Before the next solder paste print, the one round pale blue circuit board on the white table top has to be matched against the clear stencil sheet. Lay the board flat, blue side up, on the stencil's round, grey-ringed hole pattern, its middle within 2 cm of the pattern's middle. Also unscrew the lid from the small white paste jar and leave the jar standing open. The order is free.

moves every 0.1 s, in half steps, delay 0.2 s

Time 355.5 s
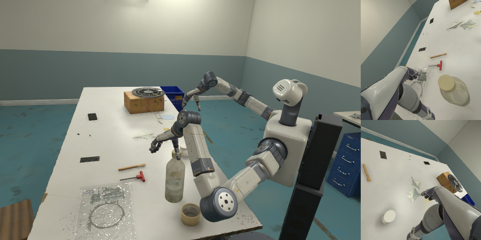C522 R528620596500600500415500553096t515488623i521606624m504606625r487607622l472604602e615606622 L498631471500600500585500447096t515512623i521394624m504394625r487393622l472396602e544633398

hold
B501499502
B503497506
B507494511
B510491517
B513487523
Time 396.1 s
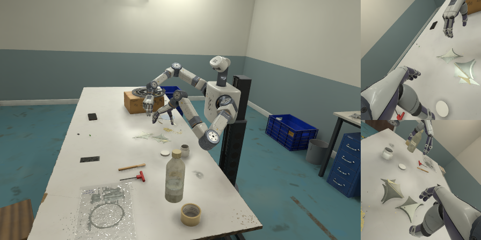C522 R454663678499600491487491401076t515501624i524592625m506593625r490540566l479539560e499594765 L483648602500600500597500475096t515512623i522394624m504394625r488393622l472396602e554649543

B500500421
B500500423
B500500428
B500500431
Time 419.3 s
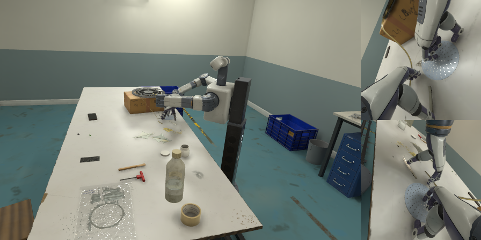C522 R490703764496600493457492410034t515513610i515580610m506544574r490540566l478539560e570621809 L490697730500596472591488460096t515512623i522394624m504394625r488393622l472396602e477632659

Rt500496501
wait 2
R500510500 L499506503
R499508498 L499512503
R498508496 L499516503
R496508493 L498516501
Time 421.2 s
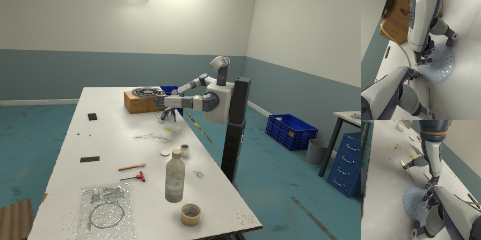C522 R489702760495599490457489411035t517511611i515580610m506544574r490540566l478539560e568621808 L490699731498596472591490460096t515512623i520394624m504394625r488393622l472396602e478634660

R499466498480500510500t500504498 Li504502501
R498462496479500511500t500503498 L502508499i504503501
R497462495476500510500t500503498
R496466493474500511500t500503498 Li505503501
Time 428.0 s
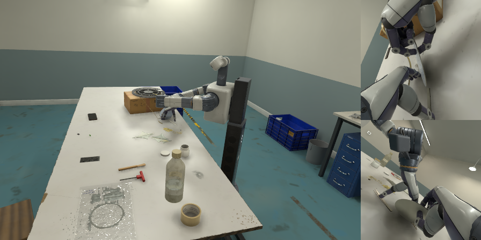C522 R484685752469571437469430436000t518535608i520547605m506546567r491541558l479540552e579644810 L490699731498596473591491459096t515512623i521399626m504394625r488393622l472396602e478634660

R505468515r500502499l500501499 L533454481i501504501
R497456517498508501500 L530438479i501500500
R484440517498522501500t501520486i503487490m500499498 L522418473i499490498e494444492
R473426518500534500500e519480511 L515404468i499487497e493398486
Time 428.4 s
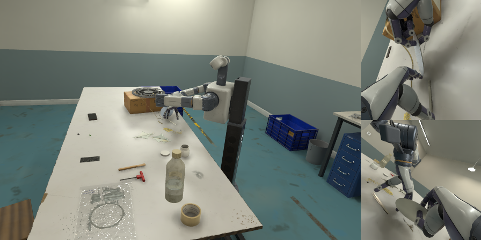C522 R484679754469571437469430436000t519535607i520547606m506547565r490542556l478542551e580640811 L496692727499596472591489459096t515512623i523408628m504394625r488393622l472396602e477631659

R469418518500538500500e531462513 L508396462i498489497e496382473
R470420517500538500500 L499402453500500500500e500382455
R467418519500538500500 L484412441504502498500e496408424
R465420515500536500500 L470422430508506498500
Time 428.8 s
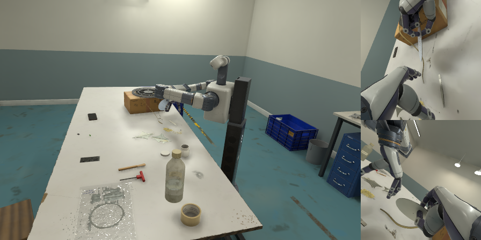C522 R478664759455571446455429446000t519535607i520547606m506546563r490543556l478542551e586634814 L499672720499596472590489459096t515512623i521396625m504394625r488393622l472396602e476614656

R465418515500538500500 L462430423510506497500
R465418515501538502500 L458434420508506498500
R465420515501536502500 L458436420508506498500
R465420515500536500500 L458436420509506500500
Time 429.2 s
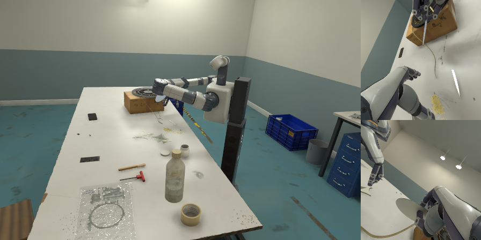C522 R470646762442571460441430460000t519535607i520547606m506546563r490543556l478542551e589623815 L493656705499598478589491455096t515512623i521395624m504394625r488393622l472396602e475600635

R464420513500538500500 L456436421509506500500e526496373
R465420515500538500500 L457438423510506497500e535502377
R465418515500538500500 L458436420510506497500e542510383
R471434514503530501500 L458436420508506498500e545516393
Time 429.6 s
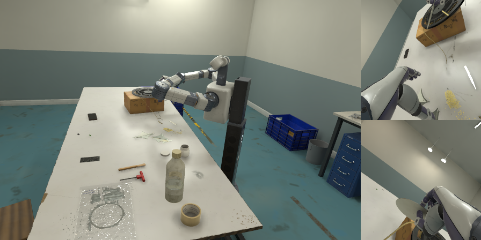C522 R462629766433571476433429477000t519535607i520547606m506546563r490543556l478542551e587605813 L484642689499599485587494450096t515512623i521395624m504394625r488393622l472396602e478599608

R484466508503516501500 L458436420509506500500e548520404
R495492503 L458436425509506500500e546526417
L458436425508506498500
L457438423508506498500
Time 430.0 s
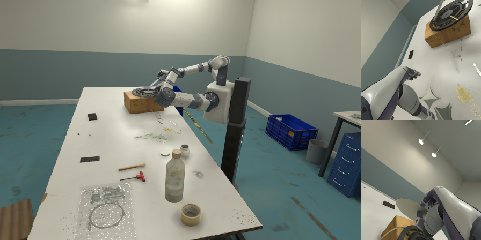C522 R458619769430570488430429489000t519535607i520547606m506546563r490543556l478542551e584587806 L475628672499600492584497446096t515512623i521395624m504394625r488393622l472396602e488602585

Rt500520486 L457436419511506499500
L465448435508506498500
L483472466
L495494494500500500500
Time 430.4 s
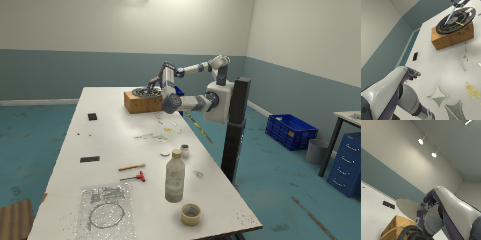C522 R458618769430570488430429489000t519535607i520547606m506546563r490543556l478542551e584587806 L467615656500600500582500442096t515512623i521395624m504394625r488393622l472396602e497607571

hold
hold
hold
hold
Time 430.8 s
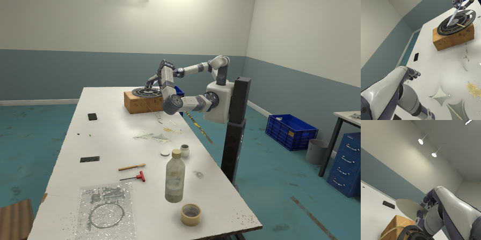C522 R457619769430571488430429489000t518535607i520547606m506546563r490543556l478542551e584587806 L465613654500600500581500441096t515512623i521395624m504394625r488393622l472396602e499608569

hold
R502500499 L502500499
hold
hold
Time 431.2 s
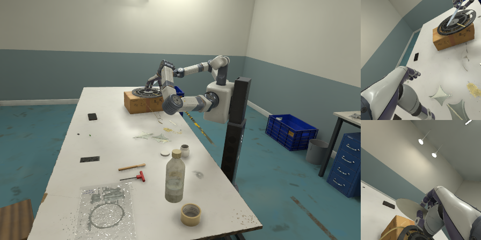C522 R458619769430571488430429489000t518535607i520547606m506546563r490543556l478542551e584587806 L465613654500600500581500442096t515512623i521395624m504394625r488393622l472396602e499608569

L500500500
hold
hold
hold
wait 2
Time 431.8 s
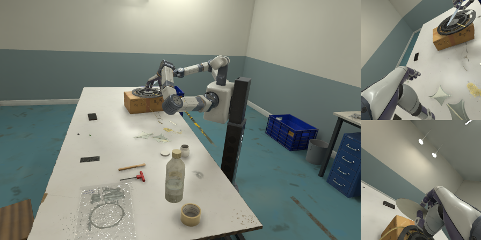C522 R458619769430571488430429489000t518535607i520547606m506546563r490543556l478542551e584587806 L465613654500600500581500442096t515512623i521395624m504394625r488393622l472396602e499608569

hold
hold
Rt499520486
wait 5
B498502502
B495505507
B491510514
B487515520
B484519526
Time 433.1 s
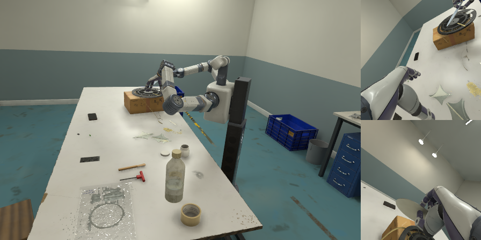C522 R457619767430571488430429488000t518535607i520547606m506546563r490543556l478542551e583587805 L466613652500600500582500442096t515512623i521395624m504394625r488393622l472396602e500608567

B481523532
B477528537
B475533541
B474538545
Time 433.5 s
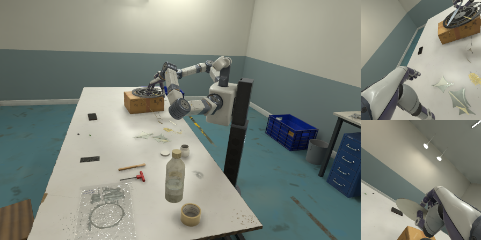C522 R453619745431571482432429483000t518535607i520547606m506546563r490543556l478542551e576587793 L471613631500600500586500449096t515512623i521395624m504394625r488393622l472396602e512608550

B471543551
B470548554
B472553557
B472557561
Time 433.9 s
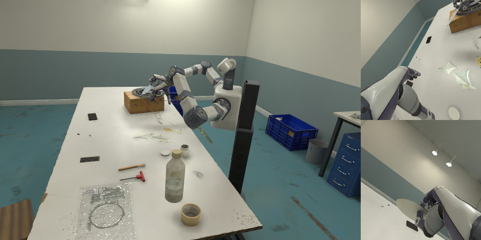C522 R449619704435571473435429473000t518535607i520547606m506546563r490543556l478542551e563587769 L482613594500600500592500461096t515512623i521395624m504394625r488393622l472396602e534608519

B472561563
B475565564
B478567564
B481569566
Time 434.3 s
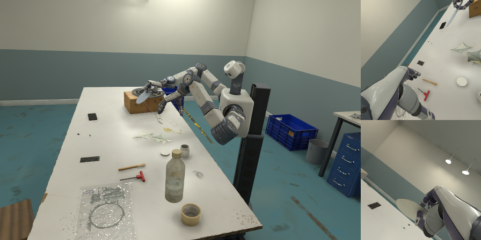C522 R448619648441571461441429462000t518535607i520547606m506546563r490543556l478542551e549587732 L501613545500600500598500479096t515512623i521395624m504394625r488393622l472396602e566608481

B485570566
B488569565
B491569564
B495567562
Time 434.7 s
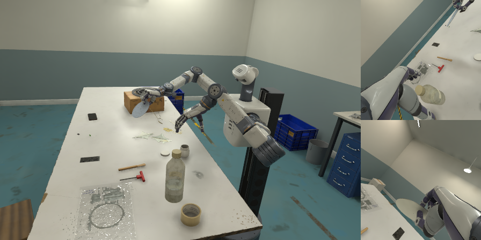C522 R454619583450571450450429450000t518535607i520547606m506546563r490543556l478542551e535587686 L526613493500600500600500499096t515512623i521395624m504394625r488393622l472396602e602608444

B499563560
B502559557
B504555554
B506551551
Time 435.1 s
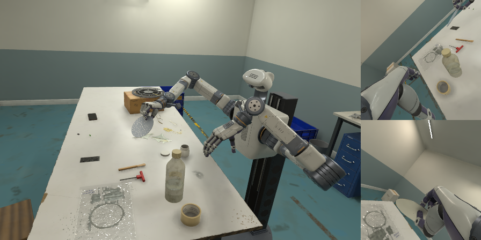C522 R466618522460571442460429442000t518535607i520547606m506546563r490543556l478542551e526587639 L555613447499600500598500518096t515512623i521395624m504394625r488393622l472396602e638608414

B508546546
B508541541
B508534536
Rt498520486 B508528531
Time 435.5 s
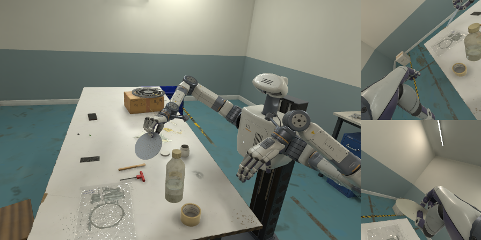C522 R480618474470571436470429436000t518535607i520547606m506546563r490543556l478542551e521587599 L579613415499600500594500533096t515512623i521395624m504394625r488393622l472396602e667608395

B507523526
B506518520
B504513514
B502507508
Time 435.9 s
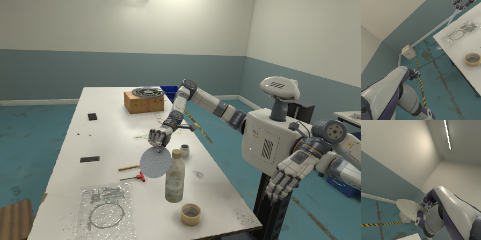C522 R490619446476571433476429433000t517535607i520547606m506546563r490543556l478542551e519587574 L594613397500600500591500542096t515512623i521395624m504394625r488393622l472396602e684608385

hold
hold
hold
hold
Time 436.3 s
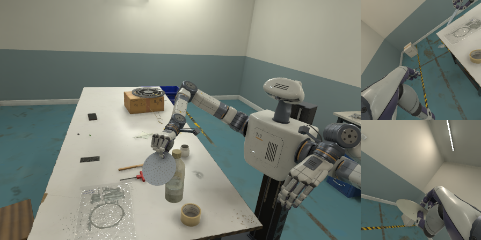C522 R494618438478571433478429433000t517535607i520547606m506546563r490543556l478542551e518587567 L599613392500600500589500545096t515512623i521395624m504394625r488393622l472396602e690608383

hold
hold
hold
hold
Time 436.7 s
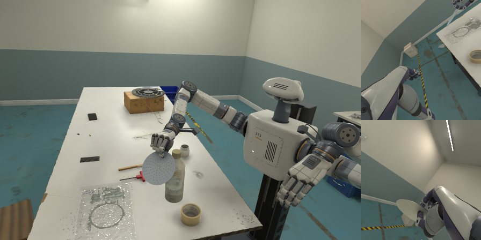C522 R493619438478571433478429433000t517535607i520547606m506546563r490543556l478542551e518587567 L599613392500600500589500545096t515512623i521395624m504394625r488393622l472396602e689608383

hold
hold
hold
hold
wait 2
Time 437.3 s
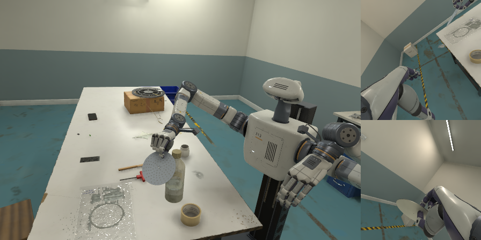C522 R493619438478571433478429433000t517535607i520547606m506546563r490543556l478542551e518587567 L599613392500600500589500545096t515512623i521395624m504394625r488393622l472396602e689608383

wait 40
Ri503486488
hold
hold
hold
hold
hold
hold
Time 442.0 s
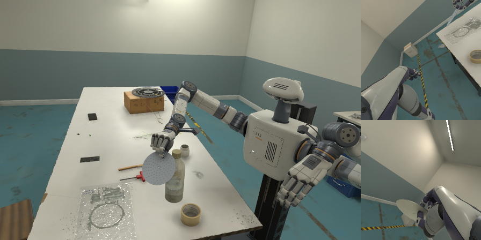C522 R493619438478571433478429433000t517535607i520547606m506546563r490543556l478542551e518587567 L599613392500600500589500545096t515512623i521395624m504394625r488393622l472396602e689608383

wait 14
R458512514500506500500
R417524529500512500500
R396534538500514500500
R397532536500514500500
R398532535500516500500
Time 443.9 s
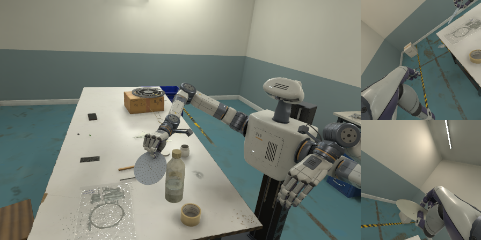C522 R482622442474571434474429434000t517535607i520547606m506546563r490543556l478542551e517590569 L599613392500600500589500545096t515512623i521395624m504394625r488393622l472396602e689608383

R400528532500516500500
R399530533500514500500
R398532535500514500500
R401540534500516500500
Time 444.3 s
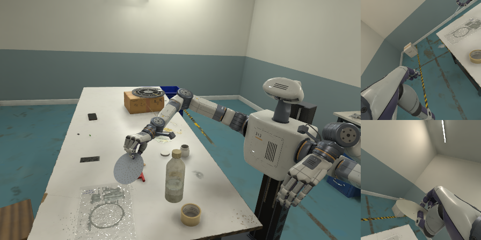C522 R460628449468571437467429437000t517535607i520547606m506546563r490543556l478542551e514599570 L599613392500600500589500545096t515512623i521395624m504394625r488393622l472396602e689608383

R410548529499516502500
R438566514499512502500
R462586502500510500500
R483596493500508500500
